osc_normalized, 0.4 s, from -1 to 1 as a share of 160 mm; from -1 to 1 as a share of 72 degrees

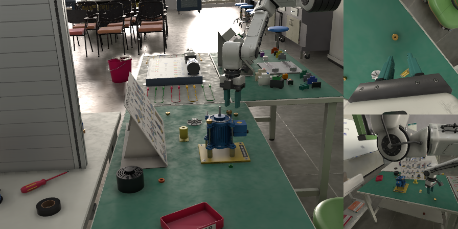R 604 -166 810, 0 0 -100, -80 60 0, 38. Base. Camera 866 1382 1369, 0 -93 -36, -100 2 -5

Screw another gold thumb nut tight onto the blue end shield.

[-0.131, -0.222, -0.140, -0.002, 0.001, 0.188, 0.20, 0.000, 0.000, 0.000]
